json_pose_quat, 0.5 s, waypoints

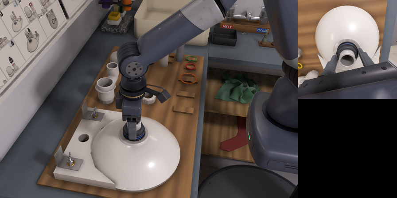R 517 175 888, 0 0 -100, -17 99 0, 63. Base. Camera 364 744 1494, 14 -75 -65, -98 -21 2
{"arm": {"position": [0.517, 0.175, 0.888], "rotation": [0.001, -0.084, 0.996, 0.000], "gripper": 0.063}, "base": [0.000, 0.000, 0.000]}

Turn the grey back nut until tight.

{"arm": {"position": [0.517, 0.175, 0.889], "rotation": [0.000, -0.026, 1.000, -0.001], "gripper": 0.046}}
